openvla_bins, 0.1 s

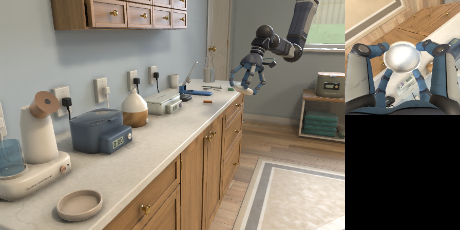R 306 -118 1171, -36 93 -2, -93 -36 7, 82, tips 0 -49 146, 49 0 146, 0 49 146, -49 0 146. Base. Camera 389, -1 -96 -29

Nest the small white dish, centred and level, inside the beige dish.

128 128 128 128 128 128 114 128 128 128 128 128 128 128 128 128 128 128 128 131 139 128
